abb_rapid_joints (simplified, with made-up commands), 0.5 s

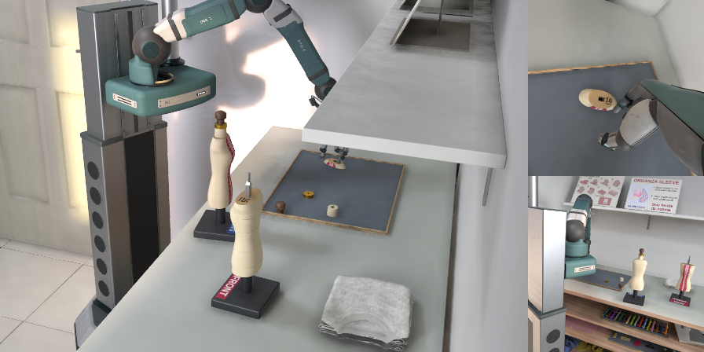R joints -47 58 89 16 -11, 441 418 50, -14 -32 -94, 52 78 -34, 29, tips 15 16 124, 15 77 125, 6 43 74. Torso joints 730. Base. Camera 1542 -1178 861, -60 68 -42, 74 67 3
MoveAbsJ [-46.8,57.8,89.5,15.5,-11.0], v10, fine, tool0;
g_MoveTo 28.8;
Set_thumb [15.1,16.3,124.5];
Set_index [15.3,76.9,125.3];
Set_middle [6.4,43.3,73.9];
Set_torso [729.9];
Set_base [0.0,0.0,0.0];

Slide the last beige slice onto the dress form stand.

MoveAbsJ [-45.9,59.9,87.3,17.8,0.1], v30, fine, tool0;
g_MoveTo 29.4;
Set_thumb [15.0,16.7,124.5];
Set_index [15.3,77.5,125.4];
Set_middle [6.4,43.5,73.7];
